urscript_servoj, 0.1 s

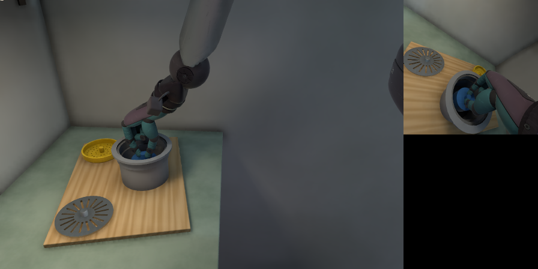R joints -2 63 -4 97 -6 -18 7, 611 0 897, 1 -2 -100, 100 0 1, 2, tips 15 34 124, 16 57 125, 7 45 63, -10 42 56, -22 41 51. Torso joints 854. Base. Camera 308 493 1262, 27 -83 -49, -95 -31 0
servoj([-0.0277, 1.0912, -0.0682, 1.6947, -0.1128, -0.3063, 0.1262])
rq_move(250)
set_thumb([0.015, 0.034, 0.124])
set_index([0.016, 0.057, 0.125])
set_middle([0.007, 0.045, 0.063])
set_ring([-0.010, 0.042, 0.056])
set_little([-0.022, 0.041, 0.051])
set_torso([0.854])
set_base([0.000, 0.000, 0.0000])

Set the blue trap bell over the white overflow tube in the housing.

servoj([-0.0302, 1.1098, -0.0703, 1.6849, -0.1095, -0.3154, 0.1258])
rq_move(254)
set_thumb([0.017, 0.049, 0.119])
set_index([0.018, 0.043, 0.120])
set_little([-0.021, 0.041, 0.051])
